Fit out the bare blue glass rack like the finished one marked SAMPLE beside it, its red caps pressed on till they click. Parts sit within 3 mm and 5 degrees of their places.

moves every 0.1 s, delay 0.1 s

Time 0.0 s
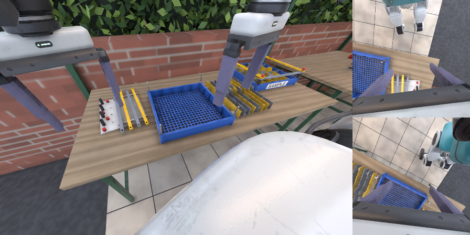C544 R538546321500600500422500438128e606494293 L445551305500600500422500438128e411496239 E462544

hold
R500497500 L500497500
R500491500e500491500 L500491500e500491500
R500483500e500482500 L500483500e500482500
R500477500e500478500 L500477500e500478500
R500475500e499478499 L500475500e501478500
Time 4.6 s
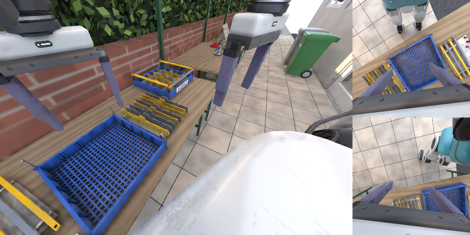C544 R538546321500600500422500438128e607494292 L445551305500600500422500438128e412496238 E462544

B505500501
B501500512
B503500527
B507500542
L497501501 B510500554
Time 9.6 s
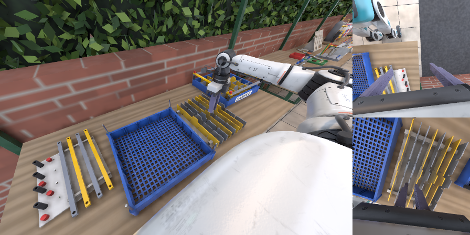C544 R544607375500600499573500569022e600541320 L381567227500600500422500438128e383525156 E462544

R471524508501512501500
R488522503501505501500
R498513500
R500505500
R500501500500500500500
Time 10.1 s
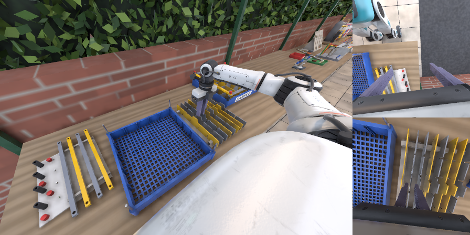C544 R533617378500600500583500556022e589548327 L381567227500600500422500438128e383525156 E462544

hold
hold
R499505499
R498512499
R498518499
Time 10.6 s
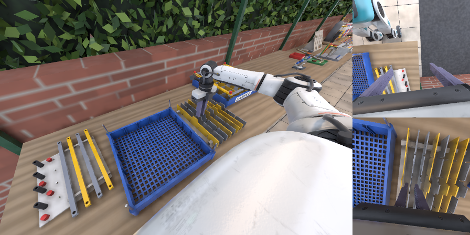C544 R533619377500600500583500556022e589548327 L381567227500600500422500438128e383525156 E462544

R500521500
R501520500
R500515500
R500508500
hold
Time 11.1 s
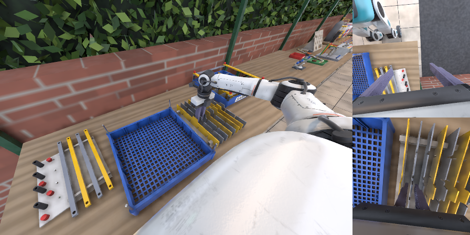C544 R533628377500600500583500556022e588551327 L381567227500600500422500438128e383525156 E462544

R500500500
R500500500500500500478
hold
hold
hold
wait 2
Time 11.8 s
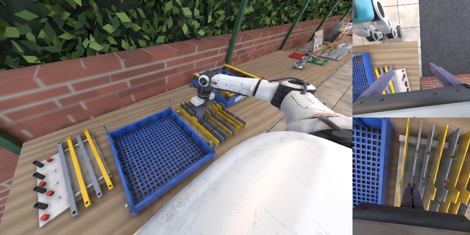C544 R533629377500600500583500556003e588551327 L381567227500600500422500438128e383525156 E462544

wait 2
R500490500
R500478500
R500461500 L500500499
R500447499
R499438498500499500500
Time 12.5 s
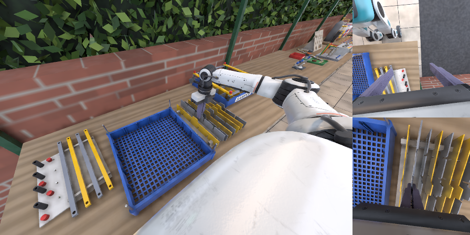C544 R533619377500600500582500557003e589549327 L381567227500600500422500438128e383525156 E462544

R496437494500496500500
R487449478499488500500
R475466459499479499500
R468484448500472499500
R465496443499469499500 L500500500
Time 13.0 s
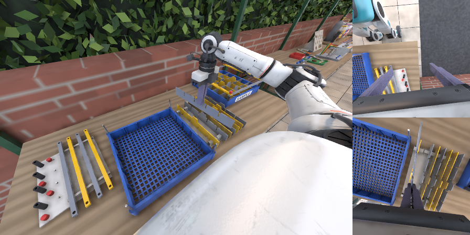C544 R527590368500600500571500570003e588543329 L381567227500600500422500438128e383525156 E462544

R465502443498468499500e485503508
R466504445498468499500e481502510
R468504448498468500500e476499511
R469504452498468500500e473496512
R472505456499468499500e471496511 Le501498499
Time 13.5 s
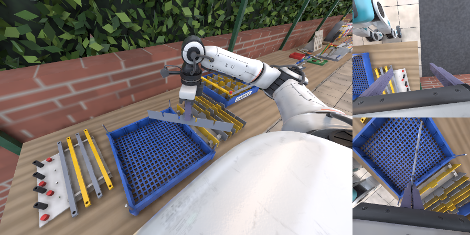C544 R509590338502600501519499598003e579544333 L382567227500600500422500438128e383525156 E462544

R474506459499468499500e469496510
R475508462499468500500e470495509
R477512465499469500500e468500507
R481526472500476500500e475512504
R487538480500484500500e485518501
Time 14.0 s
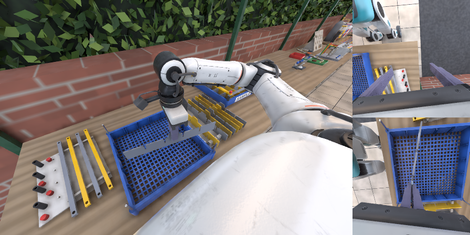C544 R495594316503600502459500591003e562542339 L382567227500600500422500438128e383525156 E462544

R494537489499491500500
R498527497
R500517500
R500511500
R500506501
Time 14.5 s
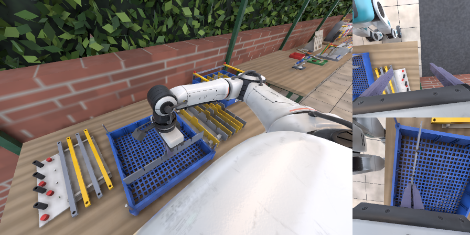C544 R491610311504600502445500583003e558550338 L382567227500600500422500438128e383525156 E462544

R500503500
R500501500
hold
hold
R500500500
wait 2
R498503501
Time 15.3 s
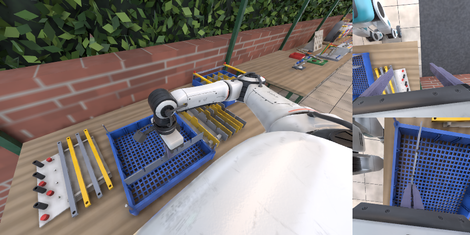C544 R491612311503600502445500584003e558551338 L382567227500600500422500438128e383525156 E462544

R497506501
R498508500
R500508500500499501500
R499506499
R498504499
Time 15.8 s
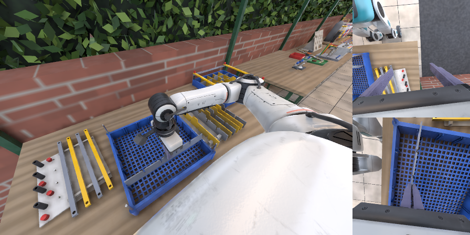C544 R490616311503600502444500583003e558552338 L382567227500600500422500438128e383525156 E462544

R498505499499500501500
R500506500498500503500
R501507501
R501508501
R500513501
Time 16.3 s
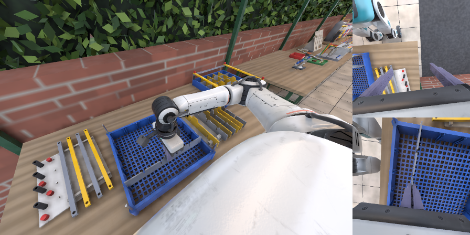C544 R490619311500600500444500583003e560554337 L381567227500600500422500438128e383525156 E462544

R500517501
R500518500
R500516500
R500512500
R500506500
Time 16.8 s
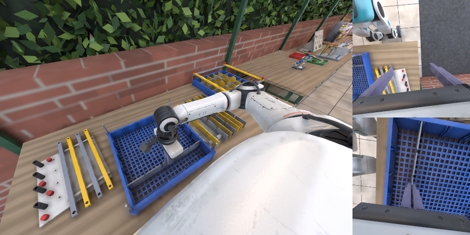C544 R490628311500600500444500583003e561557336 L382567227500600500422500438128e383525156 E462544

R500505500
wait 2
R500497500
R500489500
R500481501
R500478500
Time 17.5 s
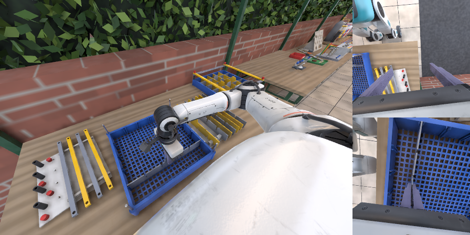C544 R490626311500600500445500583003e561557336 L382567227500600500422500438128e383525156 E462544

R500479500
R500481500
R500485501
R500490501501500499500
R500494500501500498500
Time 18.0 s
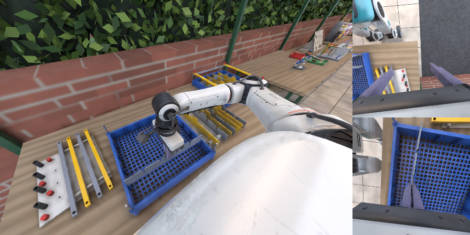C544 R490615311500600500445500583003e561553337 L382567227500600500422500438128e383525156 E462544

R500497500
R500499500500500499500
hold
hold
hold
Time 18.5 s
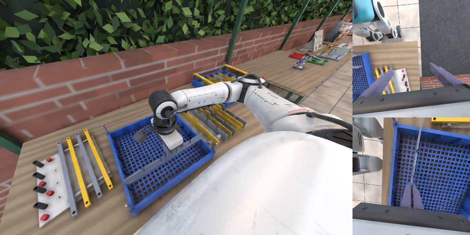C544 R490614311502600501445500583003e559552338 L382567227500600500422500438128e383525156 E462544

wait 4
R500499499
R500500499
R500503500
R500506500
R500505500
R498503499
R498503498500500501500
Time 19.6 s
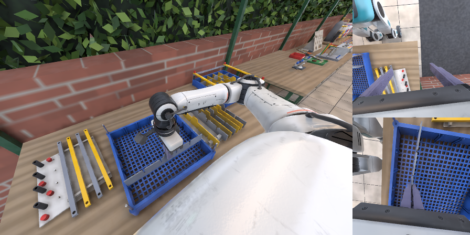C544 R490615311502600501445500583003e559553338 L382567227500600500422500438128e383525156 E462544

R499504499499500502500
R500505500499500502500
R500505500499500502500
R500506500
R500506500
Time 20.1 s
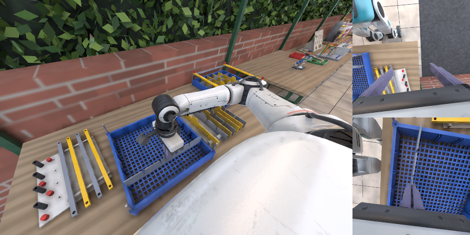C544 R490618311499600499445500583003e561554337 L381567227500600500422500438128e383525156 E462544

R500506500
R500505500
R500505500
R500506500
R500506500
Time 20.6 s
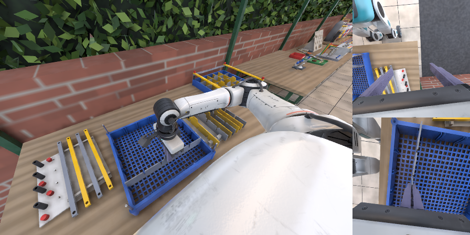C544 R490621311499600500445500583003e561555337 L382567227500600500422500438128e383525156 E462544

R501505500
R501505500
R500505500
R500506500
R500506500
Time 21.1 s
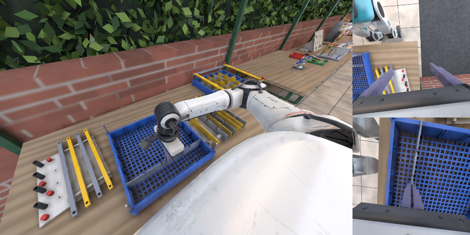C544 R490624311499600500445500583003e562556336 L382567227500600500422500438128e383525156 E462544

R500505500
R500505500
R500505500
R500505500
R500505500
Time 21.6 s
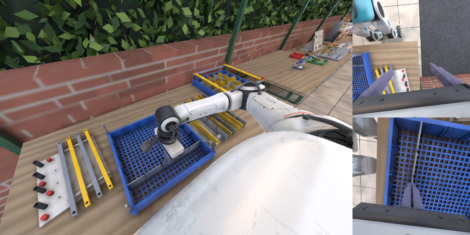C544 R490627311499600500445500583003e562558336 L382567227500600500422500438128e383525156 E462544

R500504500
hold
R500504500
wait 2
R500496500
R500488500e505491502
R501481501499500501500
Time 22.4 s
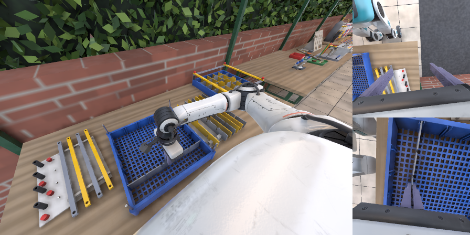C544 R490627311499600500445500583003e561558336 L382567227500600500422500438128e383525156 E462544

R500478501
R500479500
R500481500
R501485501
R501490501500500499500
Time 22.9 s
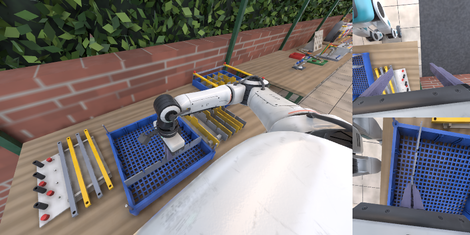C544 R490617311498600499445500583003e562553337 L382567227500600500422500438128e383525156 E462544

R500494500
R499497500501500499500
R500499500
hold
hold
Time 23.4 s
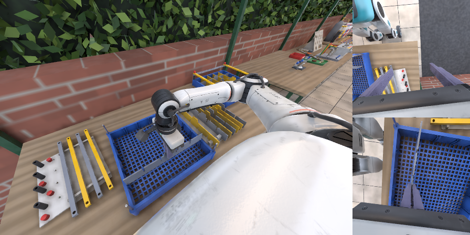C544 R490614311500600500445500583003e561551338 L382567227500600500422500438128e383525156 E462544

hold
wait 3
R499500500500500499500
R499500500501500498500
R499501499501500498500
R500504499
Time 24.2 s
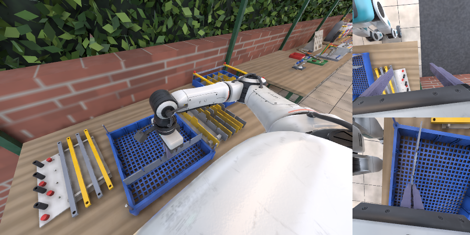C544 R490614311502600501445500583003e559552338 L382567227500600500422500438128e383525156 E462544

R500506500
R500505500
R498503499
R498503499
R499504499499500501500
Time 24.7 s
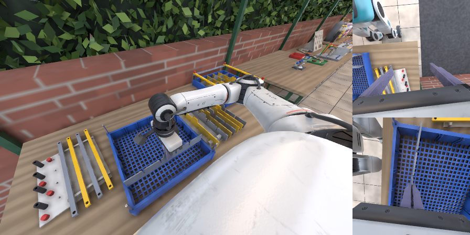C544 R490616311502600501445500583003e558553338 L382567227500600500422500438128e383525156 E462544

R500505500499500502500
R500505500499500502500
R500506500
R500506500500500500500
R500505500
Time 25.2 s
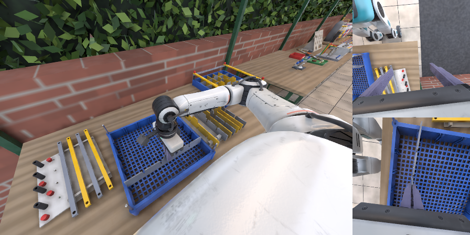C544 R490619311500600499445500583003e561554337 L382567227500600500422500438128e383525156 E462544

R500505500
R500506500
R500506500
R501506500
R501505500
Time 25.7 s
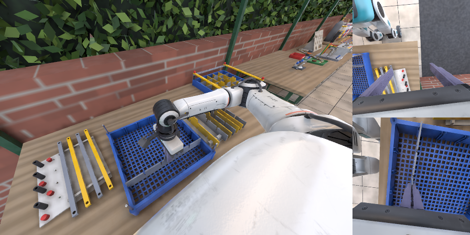C544 R490622311499600499445500583003e561555337 L382567227500600500422500438128e383525156 E462544

R500505500
R500505500
R500505500
R500506500
R500506500
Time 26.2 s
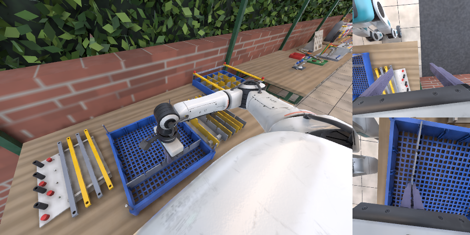C544 R490625311499600499445500583003e561556336 L382567227500600500422500438128e383525156 E462544

R500505500
R500505500
R500505500
R500505500
R500504500
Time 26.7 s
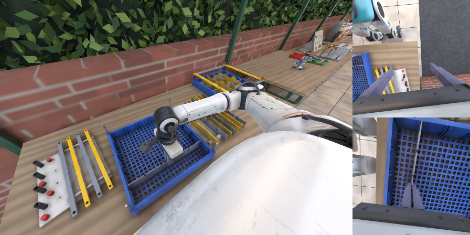C544 R490628311500600500445500583003e561558336 L382567227500600500422500438128e383525156 E462544

hold
hold
R500496500
R500488500
R501481501
R501478501
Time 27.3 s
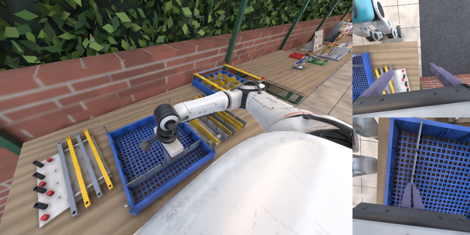C544 R490625311499600499445500583003e561557336 L382567227500600500422500438128e383525156 E462544

R500478500
R500480500
R500486500
R500490500
R500494500501500499500
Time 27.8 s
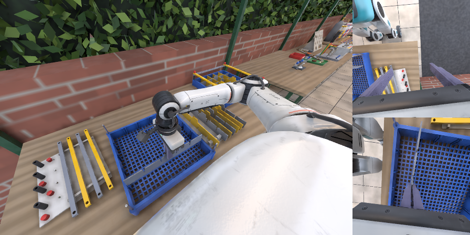C544 R490615311499600499445500583003e561553337 L382567227500600500422500438128e383525156 E462544

R500497500
hold
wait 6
R500500500501500499500
R500500500501500498500
R500501500
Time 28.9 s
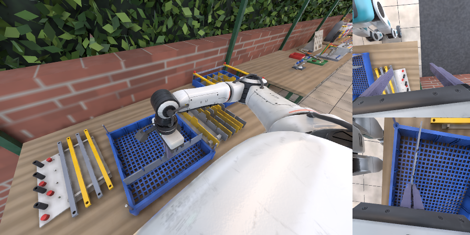C544 R490613311501600501445500583003e560552338 L382567227500600500422500438128e383525156 E462544

R500504500
R500506500
R499505500
R498503499
R498503498
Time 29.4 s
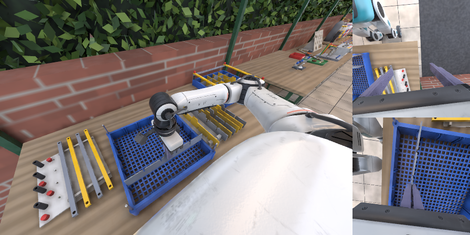C544 R490616311502600501445500583003e559553338 L382567227500600500422500438128e383525156 E462544

R499504499500500501500
R500505500499500502500
R501505500499500502500
R500505501
R501506501
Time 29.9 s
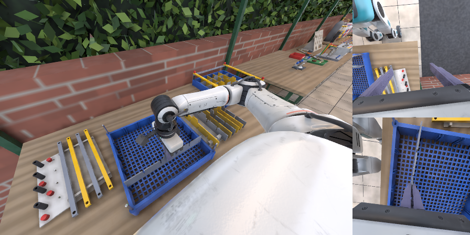C544 R490618311500600500445500583003e560554337 L382567227500600500422500438128e383525156 E462544

R501506500499500500500
R500505500
R500505500
R500505500
R500505500
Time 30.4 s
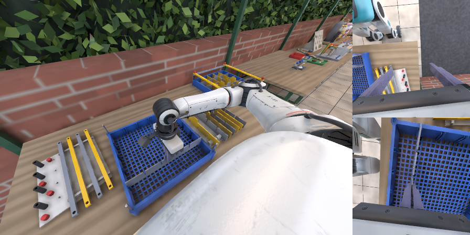C544 R490621311500600499445501583003e561555337 L382567227500600500422500438128e383525156 E462544

R500505500
R500506500
R500506500
R500505500
R500505500e500497501
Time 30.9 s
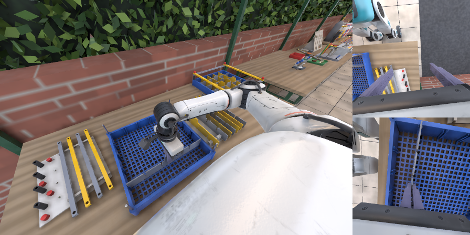C544 R490624311500600499445501583003e561557336 L382567227500600500422500438128e383525156 E462544

R500506500e500500500
R500505500e501501500
R500505500e501501500
R500505500
R500505500
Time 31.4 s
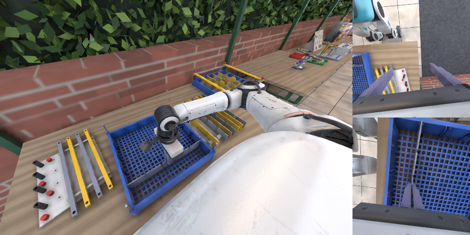C544 R490627311500600499445500583003e561557336 L382567227500600500422500438128e383525156 E462544

R500504500500500501500
hold
hold
R500495500
R500488500
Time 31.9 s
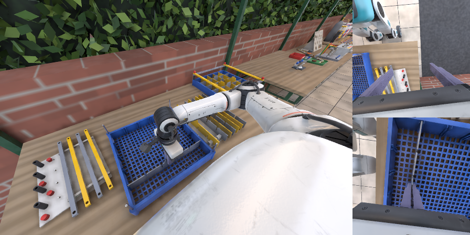C544 R490628311500600500445500583003e561557336 L382567227500600500422500438128e383525156 E462544

R500481501
R500478500
R500478500
R500481500
R500485501500500499500
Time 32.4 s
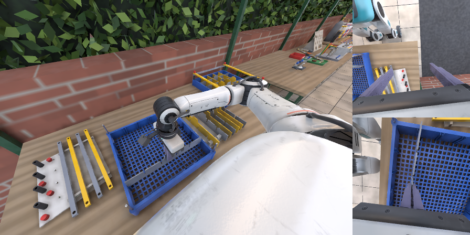C544 R490618311499600500445500583003e561553337 L382567227500600500422500438128e383525156 E462544

R500490500
R500494500501500499500
R500497500501500499500
R500498500
hold
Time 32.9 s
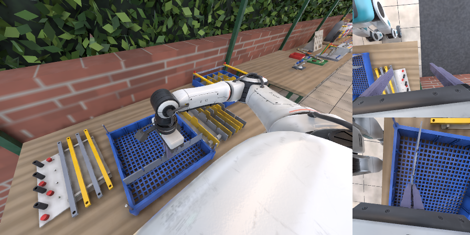C544 R490613311501600500445500583003e560551338 L382567227500600500422500438128e383525156 E462544

hold
hold
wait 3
R500500500501500498500
R500501499502500497500
R499504499
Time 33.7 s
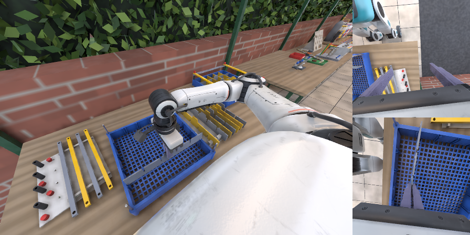C544 R490613311503600501445500583003e559551338 L381567227500600500422500438128e383525156 E462544

R500507500
R499506499
R498504499
R499505499499500502500
R500507500498500503500
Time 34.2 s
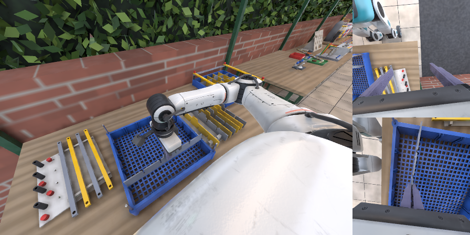C544 R490616311503600502445500583003e557552338 L382567227500600500422500438128e383525156 E462544

R501507501
R501507501
R501512500
R500517500
R500519500
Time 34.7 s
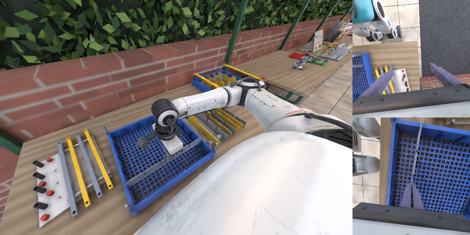C544 R490622311501600501445500583003e560554337 L382567227500600500422500438128e383525156 E462544

R500517500
R500511500
R500506500
hold
hold
